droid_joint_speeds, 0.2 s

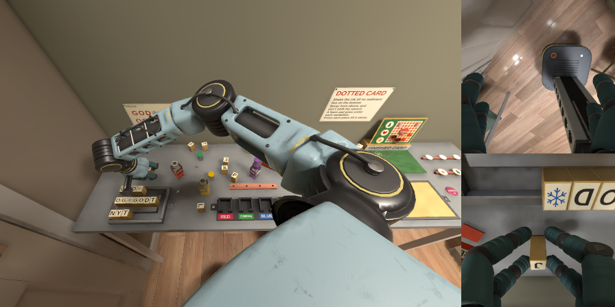R joints 88 11 -113 70 74 -73 20, 580 -98 51, 27 -26 -93, 70 71 0, 12, tips 19 -14 131, 19 14 131, -19 15 131, -19 -16 131. L joints 149 82 -119 142 119 -102 151, 282 259 297, 0 0 -100, 0 -100 0, 112, tips 19 66 131, 19 -66 131, -19 -66 131, -19 66 131. Torso joints 704. Base. Head -46 50. Camera 107 -54 600, 45 -46 -77, -71 -70 0

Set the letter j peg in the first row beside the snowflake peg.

[0.00, 0.02, 0.00, 0.01, 0.00, 0.00, -0.01, 0.89, 0.000, 0.000, 0.000, 0.000, 0.000, 0.000, 0.000, -0.003, -0.005, 0.000, 0.000, 0.000, 0.00, 0.00, 0.00, 0.00, 0.00, 0.00, 0.00, 0.00, 0.000, 0.000, 0.000, 0.000, 0.000, 0.000, 0.000, 0.000, 0.000, 0.000, 0.000, 0.000, 0.000, 0.000, 0.000, 0.00, 0.00, 0.00]
